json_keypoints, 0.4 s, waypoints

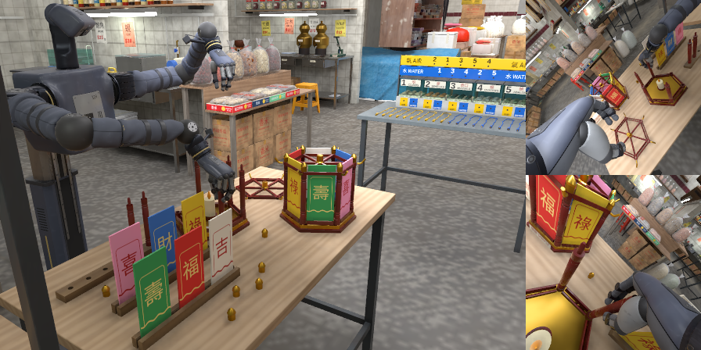R 646 -58 144, -2 -1 -100, 100 0 -2, 11, tips 15 28 124, 24 53 125, 7 55 126, -10 42 59, -21 41 53. L 448 338 412, 0 0 -100, -87 50 0, 40, tips 15 -19 125, 24 -75 126, 6 -74 125, -10 -40 66, -22 -39 59. Base. Camera 1222 -1136 652, -36 87 -34, 93 38 -1
{"right": {"points": [648.3, -56.5, 263.5, 630.5, -57.6, 143.8, 661.4, -57.6, 143.2], "thumb": [15.1, 28.0, 124.4], "index": [23.7, 53.2, 125.3], "middle": [6.5, 54.6, 125.7], "ring": [-10.1, 42.0, 59.4], "little": [-21.3, 41.1, 53.5]}, "left": {"points": [448.2, 338.1, 532.5, 421.8, 352.8, 412.5, 473.7, 323.0, 412.4], "thumb": [14.6, -19.4, 124.7], "index": [23.9, -74.5, 125.6], "middle": [6.1, -74.1, 125.3], "ring": [-9.9, -40.0, 66.3], "little": [-21.5, -39.0, 59.4]}, "base": [0.0, 0.0, 0.000]}

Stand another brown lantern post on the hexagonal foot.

{"right": {"points": [649.2, -55.4, 253.1, 637.6, -57.1, 133.3, 657.6, -57.1, 133.0], "thumb": [15.2, 35.5, 122.5], "index": [23.0, 51.5, 124.5], "middle": [5.8, 49.2, 122.9], "ring": [-10.1, 41.9, 57.3], "little": [-21.3, 41.1, 52.5]}, "left": {"points": [448.4, 337.8, 532.5, 422.0, 352.5, 412.6, 473.9, 322.7, 412.4], "thumb": [14.7, -19.3, 124.7], "index": [24.1, -74.3, 125.9], "middle": [6.1, -74.3, 125.3], "ring": [-10.3, -40.2, 65.8], "little": [-21.3, -39.0, 59.3]}, "base": [-0.1, 0.0, -0.001]}
